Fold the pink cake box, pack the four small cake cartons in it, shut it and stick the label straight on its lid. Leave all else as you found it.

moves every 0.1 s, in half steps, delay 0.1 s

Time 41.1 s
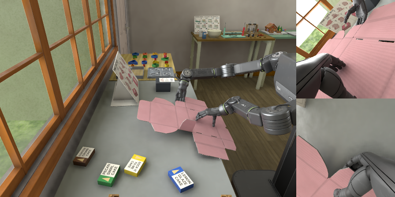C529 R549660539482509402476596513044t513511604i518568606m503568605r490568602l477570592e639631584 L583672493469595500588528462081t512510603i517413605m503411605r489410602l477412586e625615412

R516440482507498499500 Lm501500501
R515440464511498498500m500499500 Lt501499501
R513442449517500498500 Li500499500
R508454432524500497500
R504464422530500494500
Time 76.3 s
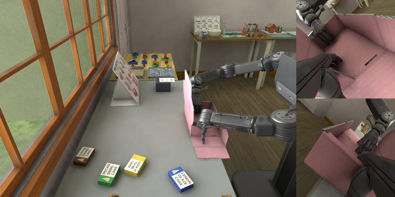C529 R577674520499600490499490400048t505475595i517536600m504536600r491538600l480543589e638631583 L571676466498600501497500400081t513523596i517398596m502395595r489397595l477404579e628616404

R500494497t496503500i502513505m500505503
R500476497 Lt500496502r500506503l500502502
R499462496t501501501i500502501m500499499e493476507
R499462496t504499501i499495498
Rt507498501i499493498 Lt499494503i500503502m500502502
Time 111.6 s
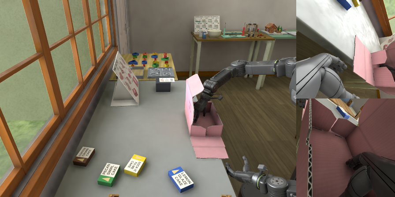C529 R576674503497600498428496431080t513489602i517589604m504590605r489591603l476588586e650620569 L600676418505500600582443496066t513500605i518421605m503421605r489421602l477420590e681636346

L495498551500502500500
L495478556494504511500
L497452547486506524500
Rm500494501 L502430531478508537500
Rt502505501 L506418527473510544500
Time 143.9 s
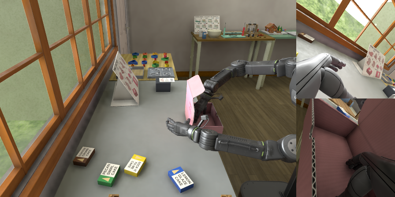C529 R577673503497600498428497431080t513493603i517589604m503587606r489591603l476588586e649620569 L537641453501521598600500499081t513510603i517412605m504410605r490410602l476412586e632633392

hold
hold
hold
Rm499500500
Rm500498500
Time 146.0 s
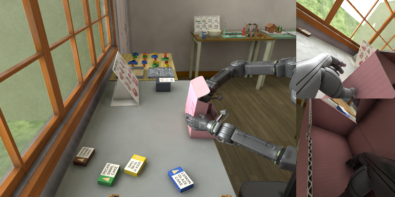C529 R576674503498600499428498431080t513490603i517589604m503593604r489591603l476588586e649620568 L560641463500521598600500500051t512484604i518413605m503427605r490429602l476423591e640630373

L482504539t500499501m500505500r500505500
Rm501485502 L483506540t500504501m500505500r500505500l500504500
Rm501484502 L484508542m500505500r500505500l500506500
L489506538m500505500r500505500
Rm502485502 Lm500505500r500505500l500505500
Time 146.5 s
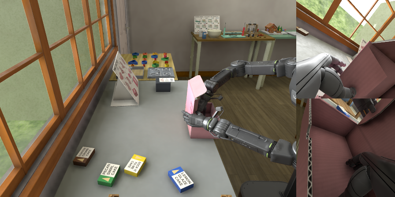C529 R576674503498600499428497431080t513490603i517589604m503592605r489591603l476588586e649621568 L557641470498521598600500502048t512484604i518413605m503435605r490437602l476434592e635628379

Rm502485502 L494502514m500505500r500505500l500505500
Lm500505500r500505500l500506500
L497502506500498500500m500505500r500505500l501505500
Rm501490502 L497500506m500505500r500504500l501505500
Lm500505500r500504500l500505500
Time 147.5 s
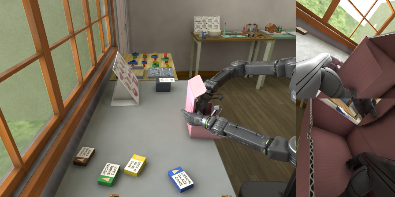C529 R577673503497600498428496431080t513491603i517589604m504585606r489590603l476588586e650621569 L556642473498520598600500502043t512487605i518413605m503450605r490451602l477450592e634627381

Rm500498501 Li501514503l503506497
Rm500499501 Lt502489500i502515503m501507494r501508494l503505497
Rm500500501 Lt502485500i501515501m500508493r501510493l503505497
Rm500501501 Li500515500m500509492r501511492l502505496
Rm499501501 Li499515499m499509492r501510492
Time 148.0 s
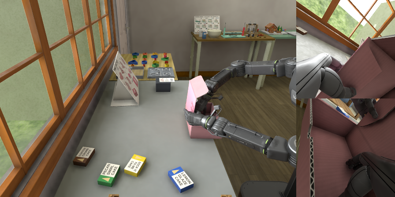C529 R577673503497600498428496431080t513491603i517589604m504586606r489591603l476588586e650621569 L556642474498520598600500502022t512481605i520432609m505462598r491461596l480460587e634627381

Rm499502501 Lt502490499m501509493r502510492
Rm499503501 Li500502500l502503497
Lm501507494
Rm498504501
Rm498505501
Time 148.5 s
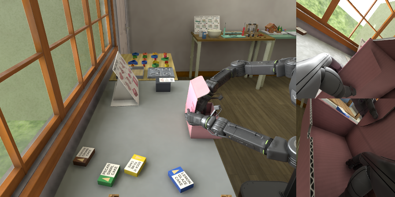C529 R577673503497600498428496431080t513491603i517589604m504586606r489591603l476588586e650621569 L556642474498520598600501502014t512483606i518448608m504464597r490463595l480462585e634628381

Rm498506500
Rm498507500
hold
Rm498508500
Rt496503501 Lt504475495i499494500m500499501r501501499l501500500
Rm497509499 Lt505472494i500501500m500498502
Rm497510499 Lm500498502r501502498
Lm501503498r501507494l502504497
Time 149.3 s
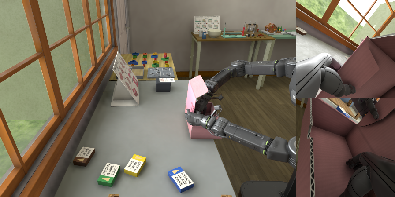C529 R577673503497600498428497431080t513491603i517589604m503588606r489590603l476588586e650621569 L556642473498520598600501502012t512477606i518446608m504459600r490460597l480459587e634628381

Lm501508495r501511492l503507495
Lm500511492l503509494
Rt496504500m500500501 Lm500511492
Rm500499501 Lm502511492r501510492l503509494
Rm500498501
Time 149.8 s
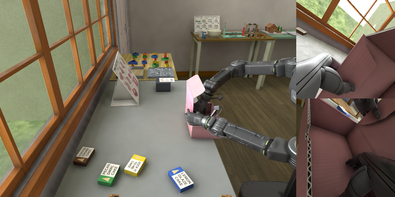C529 R577674503498600499428498431080t513491603i517589604m503595604r489590603l476588586e649620568 L556642473498520598600501502010t514476606i519448608m504460599r491460596l483461585e634628381

Rm499497501
Rm499495501
Rm498495501
Rm498494502
Rm498493502
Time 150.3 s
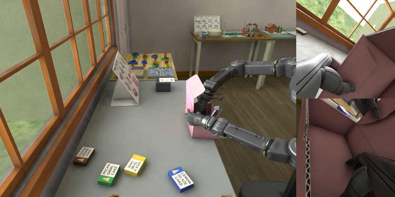C529 R577674503498600499428498431080t513489602i517589604m504594604r489591603l476588586e649620568 L556642473498520598600501501010t513477606i519448608m504460598r490461595l481463585e635628381

Rt497505501m498492502
Rm498491502
Rm498490502
Rm498489502
Rm498489503
Rm498488503
hold
Rm498487503
Rm498486503
Rm498485503
hold
Rm498484503
hold
Rm498483502
Rm498482502
hold
Rm498484502
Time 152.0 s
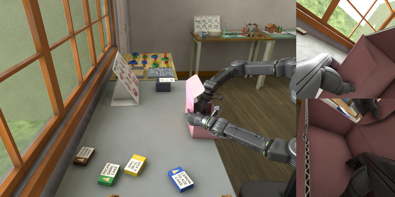C529 R577674503497600498428497431080t512489602i517589604m503591605r489591603l476588586e649621569 L556642473498520598600501502010t514477606i519448608m504460598r490462595l481463585e635628381

hold
Rm499487503
Rm499490503
Rm500492503
Rm500494503
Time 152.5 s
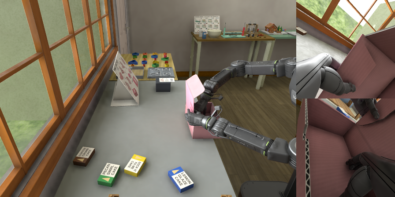C529 R577674503497600497428496431080t512489602i517589604m502583605r489590603l476588586e650621569 L556642473498520598600501502010t514477606i519448608m504461598r490462594l481463585e635628381

Rt498506501m500496502
Rm500497502
Rm500498502
Rm500499502
Rm500500502
Rm500502502
Rm501503502
Rm501504501
Rm500505501
Rm500506501
Rm500506501
Rm500507500
Rm500508500
Rm500509500
Rm500510500
Rm500511499
Rm500512499
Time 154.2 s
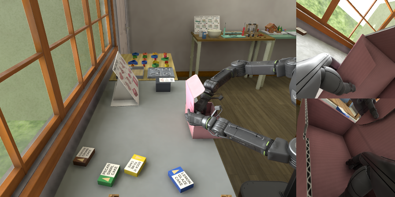C529 R577673503497600498428496431080t513491603i517589604m503585606r489591603l476588586e650621569 L556642473498520598600501502010t514477606i519448608m504461598r490462594l481463585e635629381

Rm500512499
Rm500508499
Rm500504499
hold
Rm500499501
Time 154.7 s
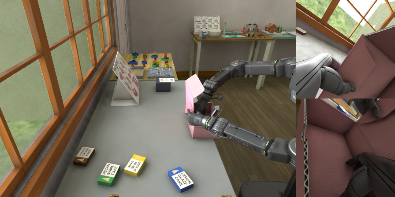C529 R577674503498600499428498431080t513490602i517589604m503597604r489591603l476588586e649620569 L556642473498520598600501502010t514477606i519448608m504461598r490462594l481463584e635628381

Rt498505501m500497501 L500500508t502485497m500501500r500501500l500499501
Rm500495502 L513498505499494499500t500497500r500501500l500499500e473402492
Rm500494502 L521500494499490499500t500501500i500499500m500499500r500499500e474370484
Ri501500500m501493502 L520504462497488497500t501501500i500498500l500501499e491402470
Rm500492502 L512504437t502501500i500497500m500498500r500499499l500501499e517464454
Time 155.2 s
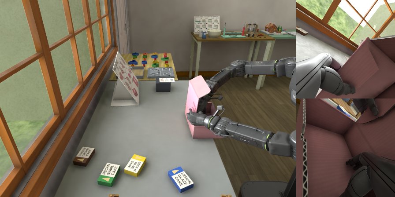C529 R577674503498600499428498431080t512489602i517589604m504596604r489591603l476588586e649620569 L559642472496520598600501504013t512480607i518448608m503459599r490459596l479460586e632618378

Rm499491502 L510502417t502501499i500493500m500498500r500499499l500501499
Rm499490502 L512504404496498501500i499492499m500490503r499492502l499494502
Rm498489502 L518506399487498515500t500502497i499488499m500483505r499485504l498485504
Ri499500500m499489502 L526510405473496533500t499507498i500487497m500477505r500476505l498476505e550496434
Rm499489502 L534514416462496550500t499512499i500485498m500478503r500476504l499477504
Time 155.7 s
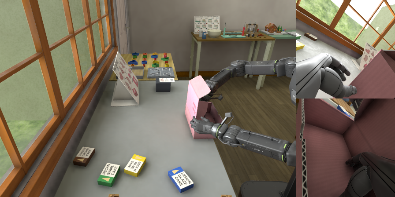C529 R577674503498600499428498431080t513490602i518589604m503593604r489591603l476588586e649620568 L562642455491524597600506507027t514482605i517441607m503446603r489447599l478449590e640618366

R503520503m500490503 L539516425453494561500t499515500i500484499m500480502r501483502l498478500
R504508496500498500500m500490503 L543520429447494566500t499513500i500488499m500484500r500484500l500485498
R503494486500496500500 L543520435448494565500t500508500i500493500m500491500r500491500
R498486472 L531514454462496547500m500498500r500496500l501496498
R491484459 L516506476i500499500m500501500
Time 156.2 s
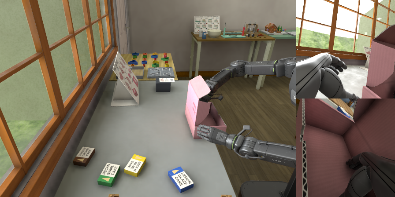C529 R577673502498600498429497430080t511492603i518589604m502586606r489590603l476588586e649620568 L570647438471548583587550502066t512500605i518422605m503420605r489420602l477421590e650612354

R485486449501498499500t501498501m501498501
R476490451t502496500m500506499
R464496465t502496500m500508498
R457498483 Ll499497499
R452500496
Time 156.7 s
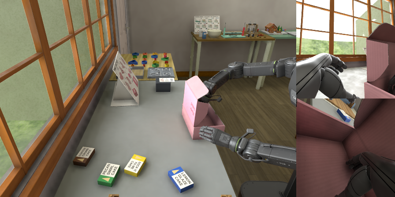C529 R571671493499600499429498429080t512490603i518589604m503588606r489591603l477587586e643620561 L571648436467550580583556499066t513500605i518421605m503421605r489421602l478423591e652611352

R450498500
R449500501
R449500501e475496455
R449500501
R449498501
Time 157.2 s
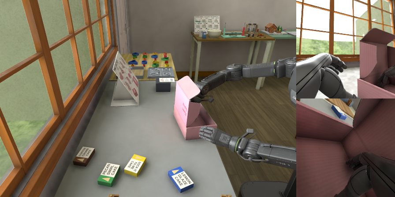C529 R560672492499600499430498429080t513490603i517589604m503589605r489590603l477587586e638621553 L571648436467550580583555499066t513500605i518421605m503421605r489421602l477420590e652611352

R449498501
R455494501
R487476501
R527454502
R564428504 L504498502
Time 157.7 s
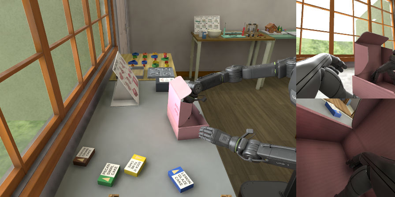C529 R551670492499600499429498429080t513490603i517589604m503589605r489590603l477588586e633620543 L570648436467550580583555499066t513500605i518421605m503421605r489421602l477420590e652611352

R578416504
R562436502e518466552
R534466501 Le491494505
hold
R503498500499500499500t500499500
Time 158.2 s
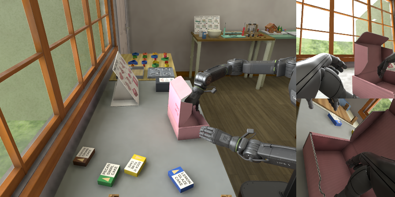C529 R562657493498600499429498429080t513490604i517589604m503589605r489591603l477588586e638613556 L571648436467550580583556499066t513500605i518421605m503421605r489421602l477420590e652611352

R504498502
hold
R504498502
hold
hold
L504498502
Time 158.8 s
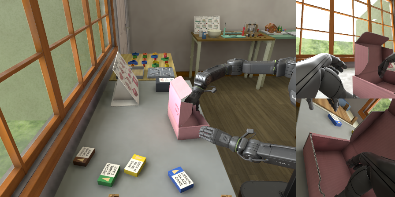C529 R563657493498600499429498429080t512490603i517589604m503589605r489591603l477588586e638613556 L571648436467550580583556499066t513500605i518421605m503421605r489421602l477420590e652610352

hold
hold
hold
L503496500
R503490500e499494496 L503490500e499496501
R503476500e499480496 L501476501e499482501
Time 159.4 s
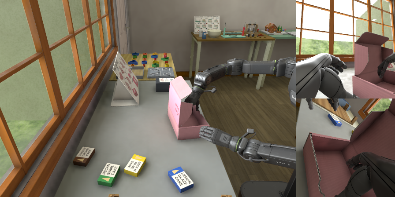C529 R563657493499600499429498429080t512490603i517589604m503589605r489590603l477588586e638613556 L571648436467550580583555499066t513500605i518421605m503421605r489421602l477420590e652610352

R503460500e499464496 L503460503e499466501
R503444500e497452497 L503444503e499452501
R503444500e497452497 L504442502e499452501
R503450503e497456497 L503448500e499456501
R503454503e499458496 L503452500e499458501
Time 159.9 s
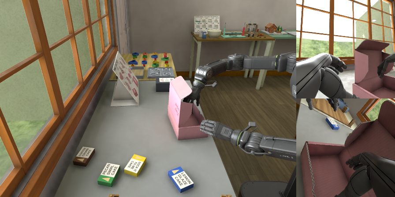C529 R563648492498600499429498429080t512490603i517589604m503589605r489590603l477588586e638606556 L571638436467550580583555499066t513500605i518421605m503421605r489421602l477420590e652603352

R501450501e499452496 L501450501e497452503
R503446500e499448496 L501446501e497448503
R503444500e499444496 L503444503e497444503
R503442500e497444497 L504442502e497444503
R503446500e497450497 L504446502e497450503
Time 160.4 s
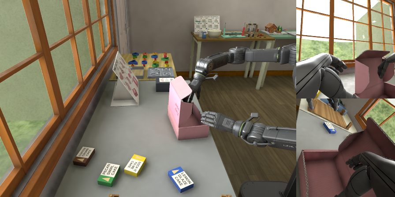C529 R563637493499600499429498429080t512490603i517589604m503589605r489590603l477588586e638595556 L571627436467550580583555499066t513500605i518421605m503421605r489421602l477420590e652592352

R501456501e499458496 L503454500e497456503
R501470501e499464496 L501470501e494464505
L501484501
R504494502
hold
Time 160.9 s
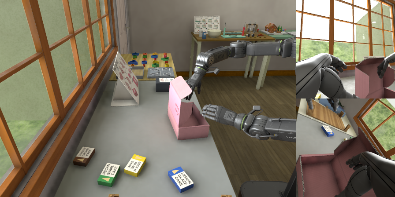C529 R562629493499600499429498429080t512490603i517589604m503589605r489591603l477588586e638585556 L571620436467550580583555499066t513500605i518421605m503421605r489421602l477420590e652583352

hold
hold
R522496526479516501500 L501504460492498497500
R541496555459534500500 L498510422486494494500
R558496577443546501500 L498514392480490491500
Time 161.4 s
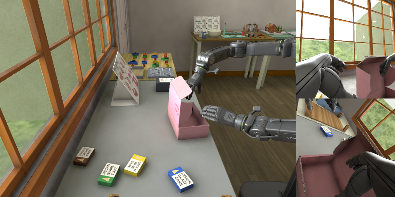C529 R564629494498600493426494433080t512490603i517589604m503589605r489591603l477588586e639586558 L570621432467552579584555498066t513500605i518421605m503421605r489421602l477420590e653582352

R564494583439550499500 L498514387479490489500
R564494583436552499500 L497516385479490489500e539478474
R562498581438552498500 L494518382479490489500
R561500580438552498500 L493518381479490489500
R558500574442548499500 L493518381476490489500
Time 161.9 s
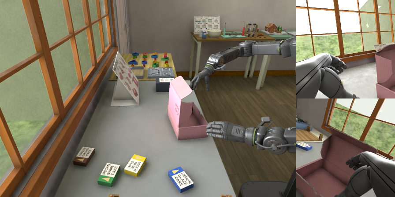C529 R576628511487587453408472474080t513490603i517589604m503589605r489591603l476588586e662591579 L569625407466566568588548497066t513500605i518421605m503421605r489421602l477420590e663579345

R542498551458532501500 L494518382476490489500
R525498526 L495516389479490489500e506466497
R508498506492504500500 L497512421e504480499
R501500499 L499506458493496496500
hold
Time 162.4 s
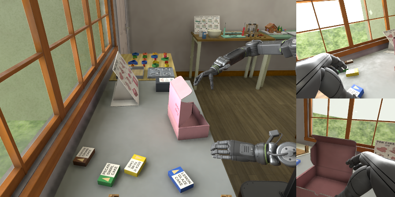C529 R582628519477574437405469498080t513490603i517589604m503589605r489591603l476588586e677592587 L568629385467576556591541496066t513500605i518421605m503421605r489421602l477420590e666571343

hold
hold
hold
hold
B502500499
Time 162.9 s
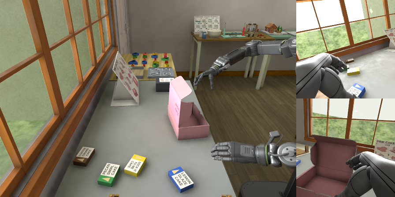C529 R582628518477574437405469498080t513490603i517589604m503589605r489590603l476588586e677592587 L568629384468577555591541496066t513500605i518421605m503421605r489421602l477420590e666570343

B507500496
B514500492
B521499487
B528499483
B535499479
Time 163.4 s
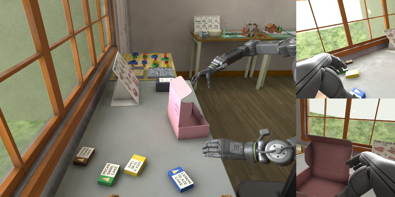C529 R578627522475574438405469501080t513490603i517589604m503589605r489591603l476588586e674592588 L559629389469577556591541494066t513500605i518421605m503421605r489421602l477420590e658570345

B541498476
B547498473
B551498470
B554497467
B556497466
